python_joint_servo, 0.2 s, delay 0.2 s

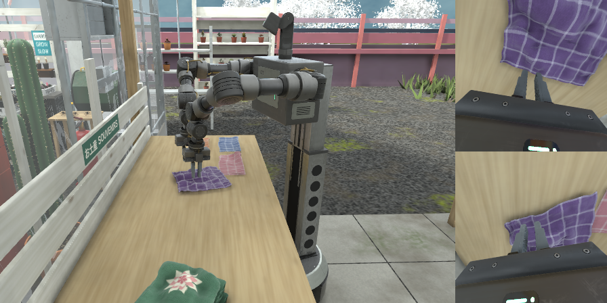R joints 95 10 -121 96 -57 -1 85, 513 -93 877, 5 4 -100, -100 0 -5, 16. L joints 96 10 -123 94 -57 1 -96, 522 107 877, 5 0 -100, -100 0 -5, 16. Torso joints 778. Base. Camera 854 1376 1486, -33 -87 -36, -94 35 0
right.servo_j([1.658, 0.174, -2.116, 1.674, -0.994, -0.014, 1.488])
right.gripper.move(0.016)
left.servo_j([1.672, 0.168, -2.145, 1.642, -1.003, 0.015, -1.679])
left.gripper.move(0.016)
torso.move(0.778)
base.move(0.000, 0.000, 0.000)

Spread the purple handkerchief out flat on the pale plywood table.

right.servo_j([1.573, 0.089, -2.144, 1.340, -0.957, 0.133, 1.298])
left.servo_j([1.589, 0.072, -2.196, 1.282, -0.967, 0.174, -1.879])
